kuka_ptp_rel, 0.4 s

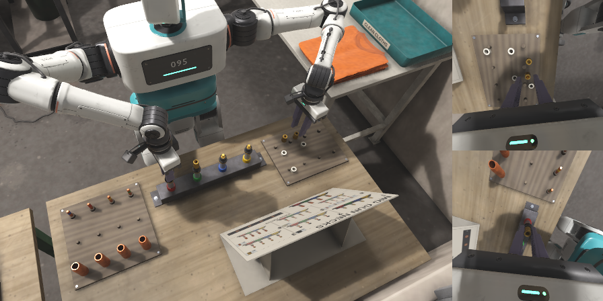R joints 135 28 -127 118 -58 64 147, 369 -123 128, 0 0 -100, -98 -21 0, 18. L joints 94 87 -93 129 91 -90 141, 321 363 61, 0 0 -100, -99 -16 0, 33. Torso joints 353. Base. Camera 831 -149 991, -47 22 -85, 37 93 3

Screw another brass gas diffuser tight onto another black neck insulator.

R: PTP_REL {A1 0.54, A2 -0.36, A3 -0.76, A4 0.01, A5 0.50, A6 -0.61, A7 5.30}
R: GRIP(32.8)
L: PTP_REL {A1 -0.02, A2 -0.11, A3 -0.02, A4 -0.03, A5 -0.02, A6 0.00, A7 0.08}
